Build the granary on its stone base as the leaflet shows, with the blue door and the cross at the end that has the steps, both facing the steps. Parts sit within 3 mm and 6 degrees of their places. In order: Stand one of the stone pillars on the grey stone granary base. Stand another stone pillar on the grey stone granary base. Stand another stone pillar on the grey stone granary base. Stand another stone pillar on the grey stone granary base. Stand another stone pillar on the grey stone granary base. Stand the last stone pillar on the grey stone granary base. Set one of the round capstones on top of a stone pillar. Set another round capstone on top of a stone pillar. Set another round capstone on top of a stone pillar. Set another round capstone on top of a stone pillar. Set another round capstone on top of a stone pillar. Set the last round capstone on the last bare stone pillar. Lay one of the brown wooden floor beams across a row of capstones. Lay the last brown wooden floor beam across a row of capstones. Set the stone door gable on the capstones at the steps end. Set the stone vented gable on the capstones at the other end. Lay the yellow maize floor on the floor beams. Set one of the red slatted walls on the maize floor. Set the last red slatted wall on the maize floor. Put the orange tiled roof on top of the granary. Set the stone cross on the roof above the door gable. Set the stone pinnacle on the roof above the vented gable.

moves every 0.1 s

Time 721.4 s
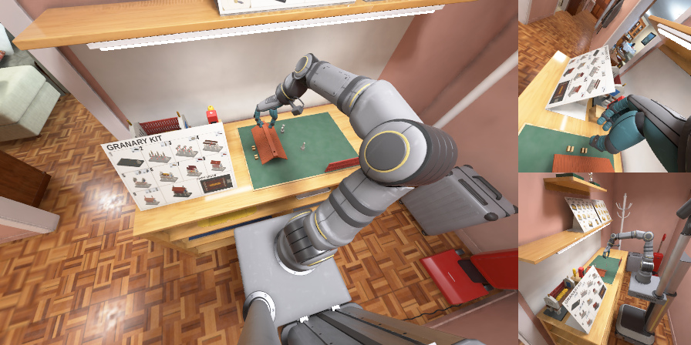C559 R505606364499600499403499524020t513523605i518555606m503555605e551549287 E485558

B503493504
hold
hold
hold
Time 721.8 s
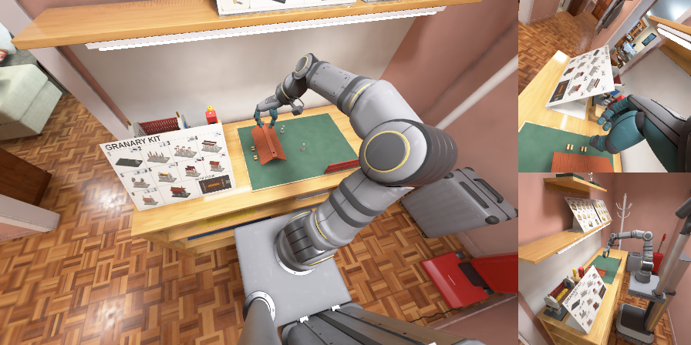C558 R505606364499600499403499524020t513523605i518555606m503555605e551549287 E485558

hold
R513506501500503500500
R526513500500506500500
R541521500500510500500
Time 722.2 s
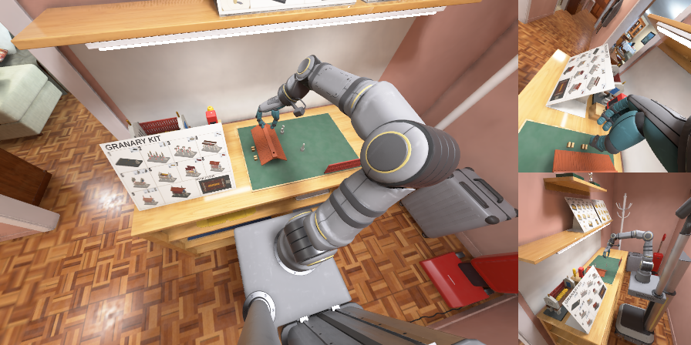C558 R506607364499600499403499525020t513523605i518555606m503555605e552549286 E485558

R551526499500513500500
R557529500500516500500
R560531500500519500500
R561531500500521499500
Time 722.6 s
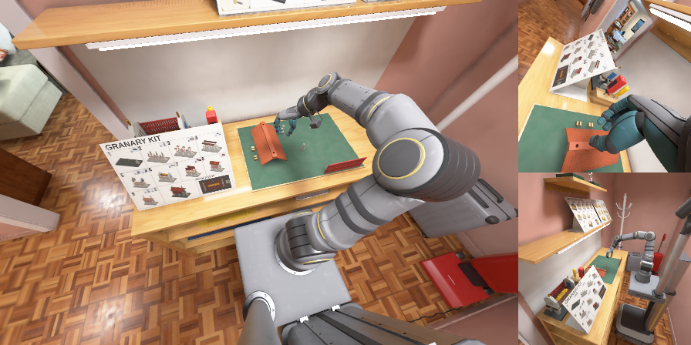C558 R524616364498600500409499541020t513523605i518555606m503555605e555549281 E485558

R561531499500522499500
R561530499500523499500
R561529499500523499500
R562527499500524499500
